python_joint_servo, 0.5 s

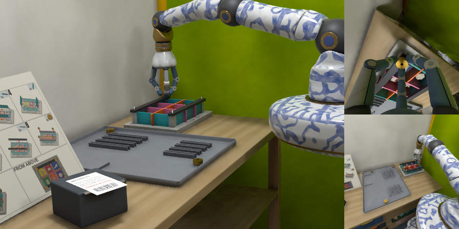R joints 10 71 -21 34 21 77 154, 683 -179 882, 0 1 -100, -100 -7 0, 22, tips 0 -19 146, 17 9 146, -16 9 146. Torso joints 538. Base. Camera -255 1605 1286, 44 -86 -24, -89 -45 -4
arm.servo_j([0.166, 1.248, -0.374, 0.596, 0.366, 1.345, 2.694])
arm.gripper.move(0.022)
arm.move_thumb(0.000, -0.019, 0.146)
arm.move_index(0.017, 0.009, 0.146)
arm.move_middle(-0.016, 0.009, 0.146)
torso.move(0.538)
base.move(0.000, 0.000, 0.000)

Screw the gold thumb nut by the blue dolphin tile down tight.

arm.servo_j([0.166, 1.248, -0.372, 0.595, 0.364, 1.347, 2.690])
arm.gripper.move(0.036)
arm.move_thumb(0.000, -0.025, 0.146)
arm.move_index(0.023, 0.014, 0.146)
arm.move_middle(-0.022, 0.012, 0.147)
